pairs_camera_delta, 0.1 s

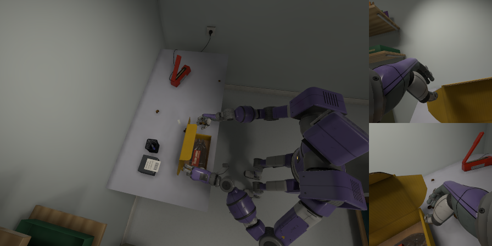R 116 22 1197, -54 75 38, -64 -66 40, 28, tips 14 27 123, 24 70 125, 6 70 124, -10 40 64. L 29 245 931, -49 -8 87, 84 20 50, 30, tips 15 -24 124, 23 -69 125, 6 -70 126, -10 -40 66. Base. Camera 1972, -8 -46 -89

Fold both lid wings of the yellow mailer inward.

R: position x=-13 y=-37 z=-26 rotation rx=-0.3 ry=-2.2 rz=-4.2 grip=+3 thumb thumb_x=+1 thumb_y=-2 thumb_z=+0 index index_x=+0 index_y=-1 index_z=+0 middle middle_x=+0 middle_y=-1 middle_z=+0 ring ring_x=+0 ring_y=+0 ring_z=+2 | L: position x=-16 y=+15 z=+3 rotation rx=+4.5 ry=+8.1 rz=-2.3 grip=+1 thumb thumb_x=+0 thumb_y=+0 thumb_z=+0 index index_x=+0 index_y=+0 index_z=+0 middle middle_x=+0 middle_y=+0 middle_z=+0 ring ring_x=+0 ring_y=+0 ring_z=+0 | base forward=+0 left=+0 turn_left=+0.0
